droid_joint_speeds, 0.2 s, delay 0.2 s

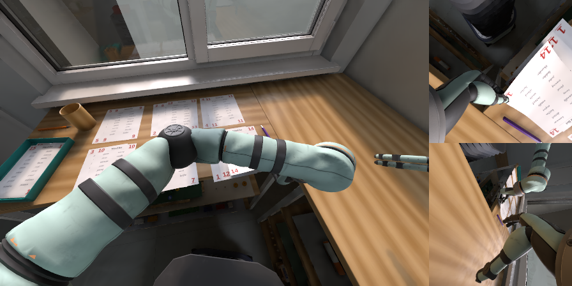R joints -6 74 40 111 139 -87 -66, 448 -424 129, 57 0 -82, 0 100 0, 81, tips 13 -20 99, 18 98 100, 3 99 100. L joints 100 1 -73 81 100 -124 -24, 474 -140 32, 83 22 -51, 49 13 86, 0, tips 13 -37 105, 14 -45 106, 6 -37 62. Torso joints 119. Base. Head 6 36. Camera 235 6 450, 59 9 -80, 10 -99 -3

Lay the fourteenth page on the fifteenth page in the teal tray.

[0.00, 0.00, 0.00, 0.00, 0.00, 0.00, 0.00, 0.00, 0.000, 0.000, 0.000, 0.000, 0.000, 0.000, 0.000, 0.000, 0.000, 0.39, 0.18, 0.19, -0.05, 0.47, -0.18, -0.05, 0.99, 0.000, 0.000, 0.000, 0.000, 0.000, 0.000, 0.000, 0.000, -0.005, 0.000, 0.000, 0.000, 0.00, 0.00, 0.00]
